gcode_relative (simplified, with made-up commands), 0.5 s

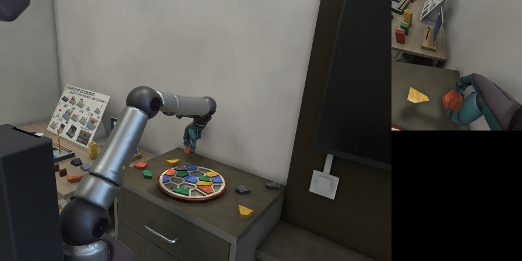R 697 63 59, -6 -3 -100, 65 76 -6, 43, tips 15 17 124, 23 76 125, 6 75 125, -10 41 57, -22 41 52. Base. Camera -351 -512 548, 84 44 -32, 48 -87 6

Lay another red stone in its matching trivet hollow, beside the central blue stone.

G91 G1 X-74.8 Y-76.0 Z-0.1 A-4.9 B-0.4 C-35.0 S28.4
M100 (ring) -0.4 1.2 -1.0
M100 (little) -0.3 1.0 -0.9
